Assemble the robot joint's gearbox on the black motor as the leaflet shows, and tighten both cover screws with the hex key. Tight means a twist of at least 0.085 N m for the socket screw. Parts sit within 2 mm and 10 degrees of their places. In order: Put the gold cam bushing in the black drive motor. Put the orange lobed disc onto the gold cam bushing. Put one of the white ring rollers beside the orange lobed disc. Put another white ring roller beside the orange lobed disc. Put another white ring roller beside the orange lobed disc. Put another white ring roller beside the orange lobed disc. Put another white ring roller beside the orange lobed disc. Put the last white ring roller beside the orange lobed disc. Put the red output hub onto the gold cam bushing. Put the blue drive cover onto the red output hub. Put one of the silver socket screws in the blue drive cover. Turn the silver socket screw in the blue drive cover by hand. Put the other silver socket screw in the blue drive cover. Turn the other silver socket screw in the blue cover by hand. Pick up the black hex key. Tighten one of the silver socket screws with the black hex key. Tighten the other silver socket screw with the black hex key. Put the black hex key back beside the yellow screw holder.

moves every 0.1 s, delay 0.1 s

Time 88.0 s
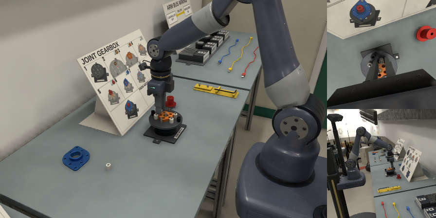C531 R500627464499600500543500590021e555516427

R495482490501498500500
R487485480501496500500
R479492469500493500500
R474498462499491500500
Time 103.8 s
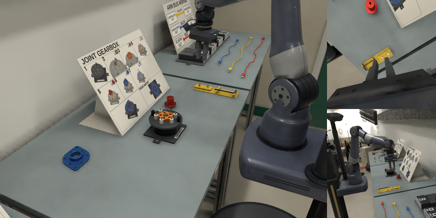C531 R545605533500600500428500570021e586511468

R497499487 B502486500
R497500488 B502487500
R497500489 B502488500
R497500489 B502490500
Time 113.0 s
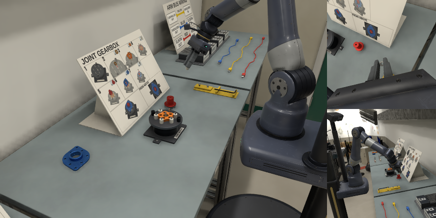C531 R529615534453587484467500595013e590512485

R495494444499492500500
R492494444499492500500
R488496444499492500500
R485497445499493500500
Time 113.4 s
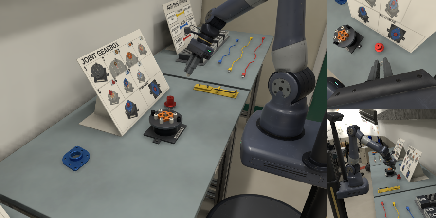C531 R527612510455587478457500590013e594507471

R483498447499494500500
R481500448500495500500
R478503449500495501500
R476505449499496501500
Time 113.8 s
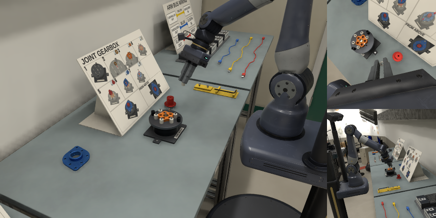C531 R520612487457587475449500586013e596506462

R477509454499497500500
R479512463499498500500
R483514474
R490513486500499501500
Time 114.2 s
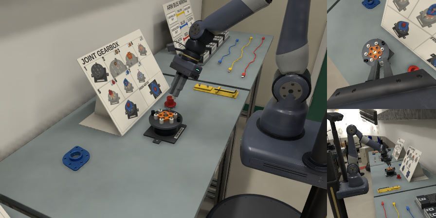C531 R510615467459587472444500583013e592506460

R496509495
R499504499
hold
hold
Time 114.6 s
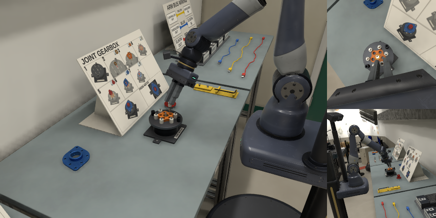C531 R508620464458586472444500583013e587507461

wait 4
R499500501
hold
hold
hold
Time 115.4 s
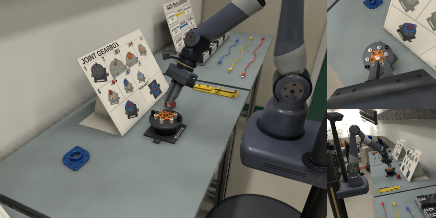C531 R507620464458586472444500583013e587507461

R501501500
R502502501
R502504501
R501505501
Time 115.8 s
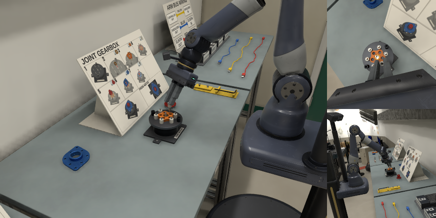C531 R508620464458586472444500583013e586507461

R501505500
R501504500
R501504501
R501505501
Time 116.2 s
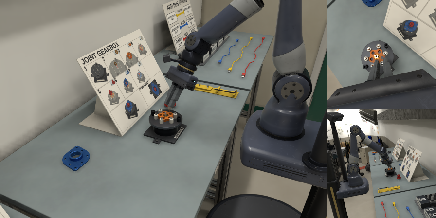C531 R508623464458586472444500583013e585508462

R501505500
R501505500
R501505501
R501505501
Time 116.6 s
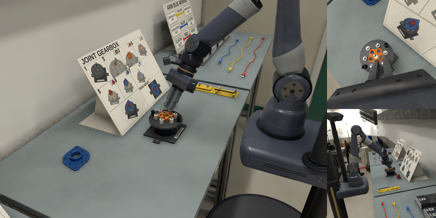C531 R508625464458586472444500583013e582509463

R501504500
R501504500
R501504500
hold
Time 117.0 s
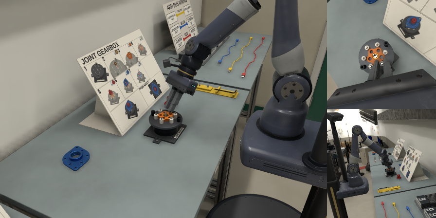C531 R508627464458586472444499583013e581509463

hold
hold
R501499500499500500510
R501499500499500500508
hold
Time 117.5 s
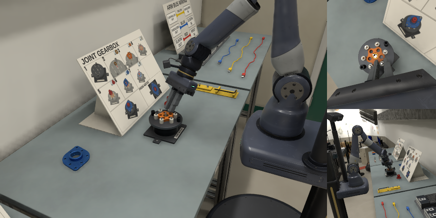C531 R508627464458586471444500583023e581509463

hold
R500496501
R500489501
R501485504501504499500
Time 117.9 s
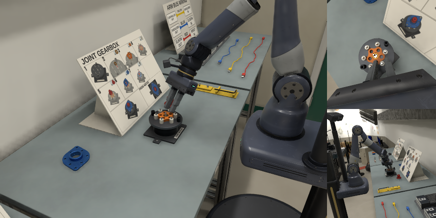C531 R508626464458586471444500583021e582509463

R501485512502510497500
R501489522503519493500
R501495532504528490500
R501499537504534488500
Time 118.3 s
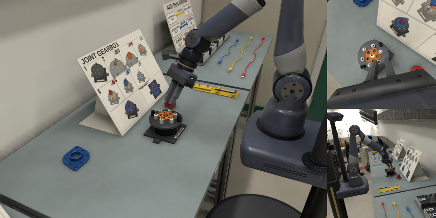C531 R508621469459589480457501590021e587507461

R503503538502538486500
R504505537501540485500
R504508537498541484500
R504510538496544484500
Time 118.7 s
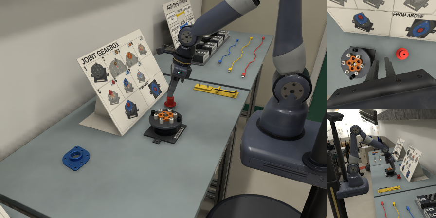C531 R509622485474596501510501599021e584508463

R504512535495540486500
R504513530494532489500
R503512522495522493500
R502510512497513496500
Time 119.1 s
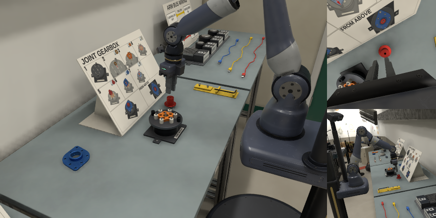C531 R511628501498600501567501575021e570515473

R502506504499506498500
R501502501
hold
hold
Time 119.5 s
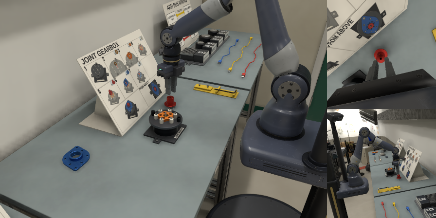C531 R511630503500600500572500569021e568516474

R501500500
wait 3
R501506499500500501525
R500513498
R500516499
